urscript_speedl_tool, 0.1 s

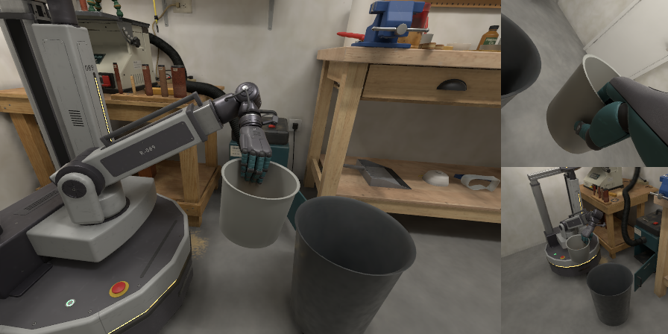R 28 297 529, -10 98 -16, 31 -12 -94, 0, tips 17 43 121, 21 58 122, 5 51 122, -13 52 118, -27 55 107. Camera 842, 2 45 89, 100 -4 0

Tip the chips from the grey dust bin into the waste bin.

speedl(in_tool([0.072, 0.080, -0.133, 0.12, -0.47, -0.95]), a=5)
rq_move(254)
set_thumb([-0.011, -0.001, 0.011])
set_index([0.000, 0.000, 0.000])
set_middle([0.000, 0.000, 0.000])
set_ring([0.000, 0.000, 0.000])
set_little([0.000, 0.000, 0.000])
